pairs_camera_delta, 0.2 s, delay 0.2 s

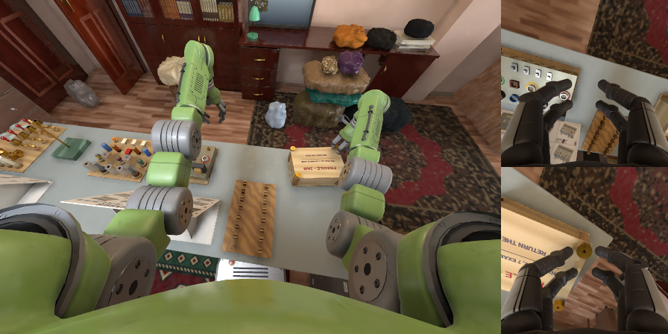R 428 -89 794, 0 52 85, 90 -38 23, 32, tips 19 -24 146, 18 24 147, -18 19 145, -18 -19 145. L -164 -221 752, 0 52 85, 99 -10 6, 38, tips 19 27 147, 18 -27 147, -18 -27 146, -18 27 146. Base. Camera 749, 0 -52 -85

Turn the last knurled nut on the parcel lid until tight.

R: position x=+10 y=-12 z=+7 rotation rx=-0.3 ry=-29.3 rz=-47.6 grip=-1 thumb thumb_x=+0 thumb_y=+0 thumb_z=+0 index index_x=+0 index_y=+0 index_z=+0 middle middle_x=+0 middle_y=+4 middle_z=+1 ring ring_x=+0 ring_y=-4 ring_z=+1 | L: position x=+0 y=+0 z=+0 rotation rx=+0.0 ry=+0.0 rz=+0.0 grip=+1 thumb thumb_x=+0 thumb_y=+0 thumb_z=+0 index index_x=+0 index_y=-1 index_z=+0 middle middle_x=+0 middle_y=+0 middle_z=+0 ring ring_x=+0 ring_y=-1 ring_z=+0 | base forward=+0 left=+0 turn_left=+0.0
